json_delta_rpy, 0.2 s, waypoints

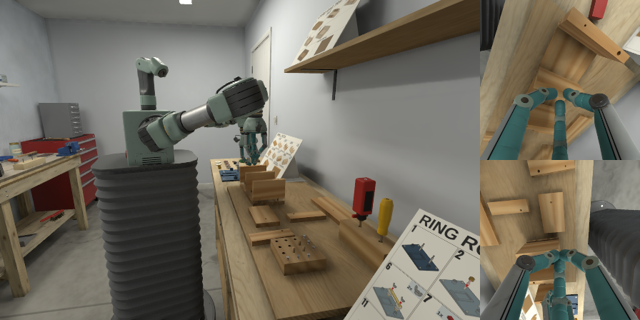R 406 -247 272, -1 0 -100, -70 71 0, 0, tips 0 -9 147, 7 3 147, -6 2 147. L 485 -45 191, 19 -2 -98, 62 78 11, 12, tips 0 14 147, 12 -7 147, -12 -7 147. Base. Camera 32 -1079 462, 34 91 -22, 94 -35 -1

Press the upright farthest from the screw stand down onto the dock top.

{"right": {"position": {"x": 59.3, "y": 103.1, "z": -30.8}, "rotation": {"roll": 1.0, "pitch": -0.2, "yaw": 0.9}, "thumb": {"thumb_x": 0.0, "thumb_y": 3.5, "thumb_z": -1.7}, "index": {"index_x": -4.9, "index_y": -2.6, "index_z": -2.6}, "middle": {"middle_x": 5.4, "middle_y": -2.8, "middle_z": -2.4}}, "left": {"position": {"x": 5.5, "y": 102.4, "z": -13.0}, "rotation": {"roll": 1.5, "pitch": -6.2, "yaw": -7.8}, "grip": 0.00, "thumb": {"thumb_x": 0.0, "thumb_y": -8.2, "thumb_z": 0.0}, "index": {"index_x": -7.5, "index_y": 3.8, "index_z": 0.1}, "middle": {"middle_x": 7.8, "middle_y": 4.6, "middle_z": -0.8}}, "base": {"forward": -0.3, "left": -0.3, "turn_left": -0.1}}
